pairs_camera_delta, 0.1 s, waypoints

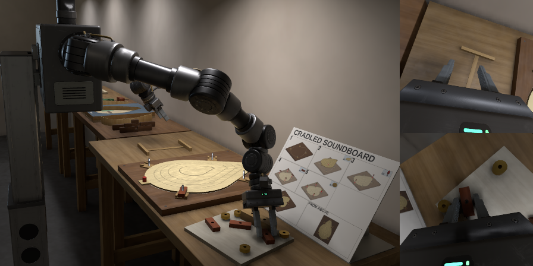R 192 286 1140, 8 95 -30, -98 2 -20, 33. L -184 -80 1995, 49 71 51, 52 23 -82, 56. Base. Camera 593, 4 -97 -26

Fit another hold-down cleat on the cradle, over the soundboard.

R: position x=+0 y=+0 z=+0 rotation rx=+0.3 ry=-0.2 rz=+0.4 grip=-33 | L: position x=+0 y=+0 z=+0 rotation rx=-0.1 ry=+0.2 rz=+0.3 | base forward=+0 left=+0 turn_left=+0.1
